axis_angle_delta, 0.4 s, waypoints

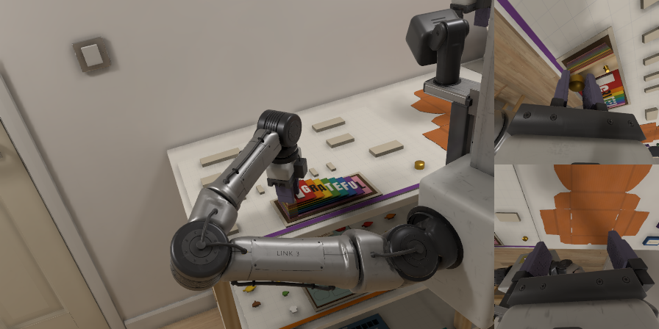R 402 -372 273, 0 0 -100, 0 -100 0, 94. L 332 292 78, 0 0 -100, 61 -80 0, 24. Base. Camera -381 684 684, 78 -33 -53, -48 -86 -16

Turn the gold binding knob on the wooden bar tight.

right position: 0.0 0.0 0.0
left position: 0.0 0.0 0.0; rotation: 0.00 0.00 -1.00 22.0; gripper: 1.3
base: 0.0 0.0 0.0
